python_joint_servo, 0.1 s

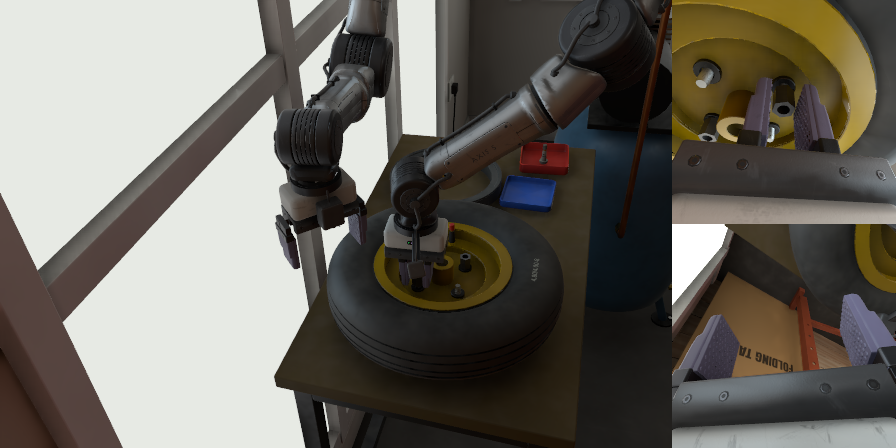R joints 21 4 -7 83 6 -103 -38, 523 -220 265, 0 0 -100, -70 71 0, 94. L joints 48 -13 -114 46 65 -55 -101, 393 -119 116, 0 0 -100, 6 -100 0, 24. Torso joints 657. Camera 1198 94 837, -74 -32 -59, -33 94 -10
right.servo_j([0.358, 0.070, -0.130, 1.447, 0.113, -1.793, -0.659])
right.gripper.move(0.094)
left.servo_j([0.845, -0.222, -1.996, 0.800, 1.135, -0.955, -1.763])
left.gripper.move(0.024)
torso.move(0.657)

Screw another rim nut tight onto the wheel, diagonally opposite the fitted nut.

left.servo_j([0.812, -0.206, -1.916, 0.810, 1.056, -0.993, -1.244])
